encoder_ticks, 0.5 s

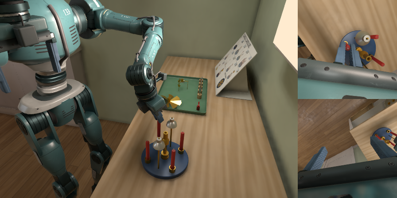R joints 128 56 -100 116 -61 100 -120, 361 -229 404, 0 0 -100, 0 100 0, 110. L joints 86 12 -101 80 73 -94 -42, 509 80 149, 14 34 -93, 93 -37 0, 11. Torso joints 499. Base. Camera 815 -423 598, -48 70 -53, 83 56 -1
3508,2685,906,3364,1349,3189,686,110,3022,2187,902,2962,2880,981,1572,11,499,0,0,2048

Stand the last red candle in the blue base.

3508,2685,907,3363,1350,3190,686,110,3009,2178,899,2948,2871,992,1572,0,499,0,0,2048
